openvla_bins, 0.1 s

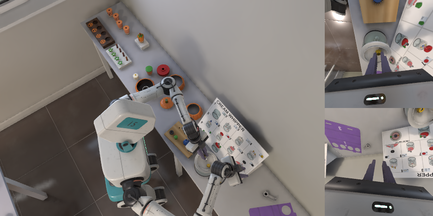R 405 322 1361, 62 23 75, -22 -86 46, 26. L 241 273 1558, 39 65 66, 66 -69 29, 14. Base. Camera 2479, -8 -45 -89

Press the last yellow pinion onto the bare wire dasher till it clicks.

128 128 128 128 128 128 52 128 128 128 128 128 128 58 128 128 128
